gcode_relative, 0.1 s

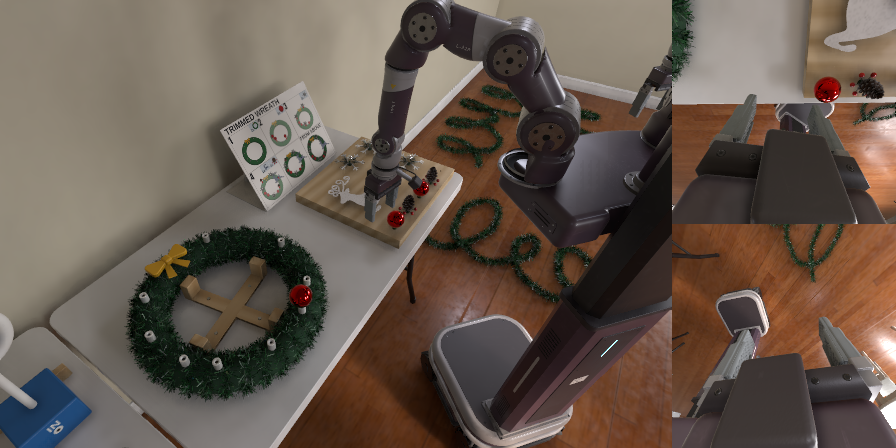R 316 -439 1066, 0 0 -100, 0 -100 0, 94. L 264 430 916, -1 0 -100, 48 -88 -1, 75. Base. Camera -489 774 1652, 69 -20 -70, -27 -96 0

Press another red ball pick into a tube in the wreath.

T2 G91 G1 X14.2 Y-18.1 Z-2.9 A-0.1 B0.2 C-4.2 S75.0
